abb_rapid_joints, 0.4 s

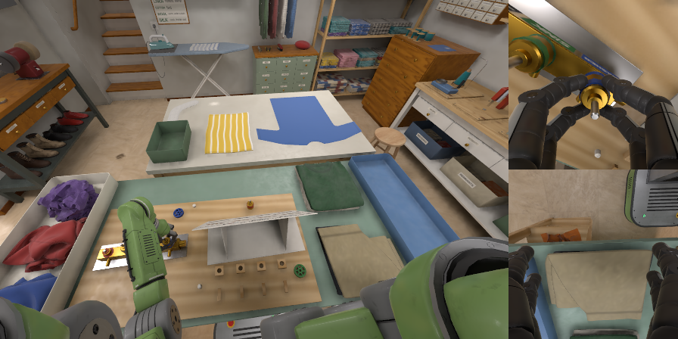R joints 85 -50 86 73 126 140 -49, 105 -497 185, 0 0 -100, 0 100 0, 126, tips 18 -74 147, 18 74 147, -18 74 147, -18 -74 147. L joints 21 -20 45 78 132 131 -123, 408 321 87, -1 0 -100, 58 -82 0, 14, tips 19 16 146, 18 -14 146, -18 -10 146, -18 12 146. Torso joints 829. Base. Camera 107 -9 852, 65 -7 -76, -10 -99 0
T_ROB_R: MoveAbsJ [85.2,-49.8,85.7,73.2,125.8,140.3,-49.4], vmax, fine, tool0;
T_ROB_R: g_MoveTo 126.1;
T_ROB_R: Set_thumb [18.4,-73.9,146.7];
T_ROB_R: Set_index [18.4,73.7,146.7];
T_ROB_R: Set_middle [-18.4,73.7,146.7];
T_ROB_R: Set_ring [-18.4,-73.7,146.7];
T_ROB_L: MoveAbsJ [20.8,-19.9,45.4,78.1,132.3,131.2,-123.3], vmax, fine, tool0;
T_ROB_L: g_MoveTo 14.1;
T_ROB_L: Set_thumb [18.9,16.2,146.0];
T_ROB_L: Set_index [18.4,-14.0,146.2];
T_ROB_L: Set_middle [-18.4,-9.9,145.6];
T_ROB_L: Set_ring [-18.4,12.0,145.8];
Set_torso [829.1];
Set_base [0.0,0.0,0.0];

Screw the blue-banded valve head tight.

T_ROB_R: MoveAbsJ [85.2,-49.8,85.7,73.1,125.7,140.3,-49.4], vmax, fine, tool0;
T_ROB_R: Set_index [18.4,73.6,146.7];
T_ROB_R: Set_middle [-18.4,73.6,146.7];
T_ROB_R: Set_ring [-18.4,-73.6,146.7];
T_ROB_L: MoveAbsJ [20.9,-22.2,50.6,74.1,133.7,129.0,-158.4], vmax, fine, tool0;
T_ROB_L: g_MoveTo 0.0;
T_ROB_L: Set_thumb [18.1,7.8,142.8];
T_ROB_L: Set_index [19.4,3.8,138.5];
T_ROB_L: Set_middle [-17.4,2.3,140.1];
T_ROB_L: Set_ring [-17.4,0.4,141.5];
Set_base [0.2,0.0,0.0];
